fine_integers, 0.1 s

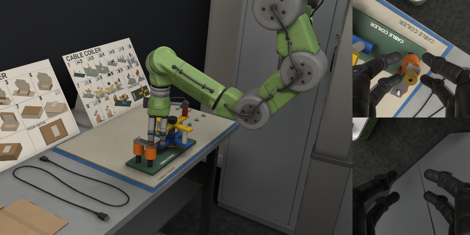R 117 -613 160, 0 1 -100, 65 -76 0, 36, tips 18 -26 147, 18 26 147, -18 26 147, -18 -26 147. L 398 177 127, 0 0 -100, -36 93 0, 27, tips 18 22 146, 18 -22 146, -18 -21 146, -18 22 146. Base. Camera -95 1259 737, 34 -85 -41, -91 -40 7
11684,-61308,15997,-29415,-10870,-102,3596,1828,-2596,14689,1842,2599,14671,-1842,2650,14660,-1842,-2622,14650,39825,17660,12721,-5804,30860,2,2725,1816,2171,14639,1842,-2154,14636,-1842,-2142,14626,-1842,2211,14639,0,0,0

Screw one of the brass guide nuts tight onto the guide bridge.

11705,-61299,16002,-29416,-10870,-98,3598,1823,-2595,14693,1842,2585,14693,-1842,2680,14688,-1842,-2592,14643,40353,17027,12715,-12711,28698,-18,2727,1818,2103,14635,1842,-2185,14644,-1842,-2216,14653,-1842,2219,14635,-8,-2,1
